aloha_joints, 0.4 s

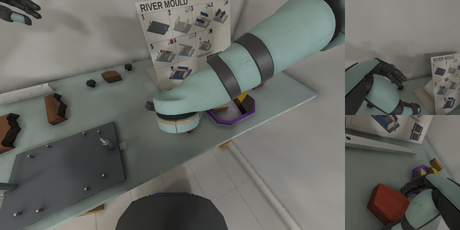R joints 137 39 -107 127 -123 102 -61, 418 -65 25, 0 0 -100, 76 -64 0, 68, tips 13 -1 105, 18 79 105, 4 80 105. L joints 150 114 -100 127 -94 59 -107, 471 244 301, 28 -77 -57, -94 -34 0, 45, tips 13 -10 104, 17 -68 105, 3 -69 105. Torso joints 149. Base. Camera 207 0 367, 57 -2 -82, -2 -100 1
[2.617, 1.998, -1.738, 2.208, -1.649, 1.036, -1.863, 0.56, 0.013, -0.010, 0.104, 0.017, -0.068, 0.105, 0.003, -0.069, 0.105, 2.398, 0.674, -1.860, 2.219, -2.152, 1.789, -1.061, 0.85, 0.013, -0.001, 0.105, 0.018, 0.079, 0.105, 0.004, 0.080, 0.105, 0.149, 0.000, 0.000, 0.000]

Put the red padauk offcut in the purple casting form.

[2.617, 1.998, -1.738, 2.208, -1.649, 1.036, -1.863, 0.56, 0.012, -0.010, 0.104, 0.017, -0.068, 0.105, 0.003, -0.069, 0.105, 2.399, 0.674, -1.860, 2.219, -2.152, 1.789, -1.062, 0.58, 0.013, 0.007, 0.105, 0.018, 0.070, 0.105, 0.003, 0.071, 0.105, 0.149, 0.000, 0.000, 0.000]
